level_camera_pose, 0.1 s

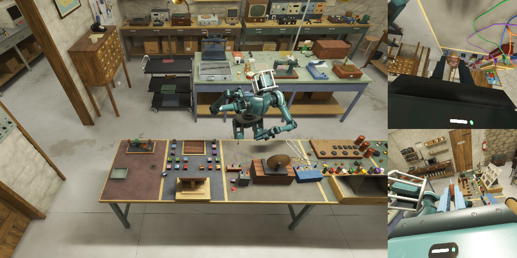R 466 1007 1402, 99 10 7, 7 0 -100, 11. L 607 1519 1384, -74 66 13, -18 0 -98, 31. Base. Camera 2500, -1 71 71, 100 2 0
R616752601599510507507500400011 L652880596426566513482500402031 B500500500

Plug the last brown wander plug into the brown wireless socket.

R616752601599510507507500400000 L641882597425565513483500401031
